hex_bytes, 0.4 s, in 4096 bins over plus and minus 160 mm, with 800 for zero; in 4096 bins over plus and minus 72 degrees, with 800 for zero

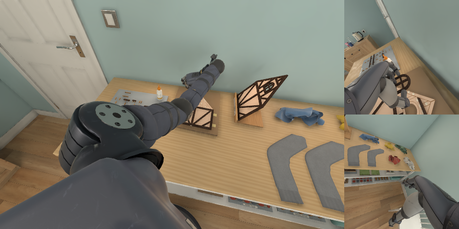R 505 243 -317, 0 100 0, 82 0 58, 96, tips 15 -12 123, 21 106 124, 4 106 125, -13 107 122, -28 104 102. L 114 547 684, 0 97 22, 97 6 -24, 27, tips 16 -18 107, 16 -77 108, 7 -43 69, -10 -41 61, -21 -40 55. Base. Head 55 50. Camera 652, 0 77 64, 100 0 0

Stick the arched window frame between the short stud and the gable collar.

800800800800800800000800800800800800800800800800800800800800800800675A6BB087FB80B80FDEB800800800800800800800800800800800800800800800800800800800800
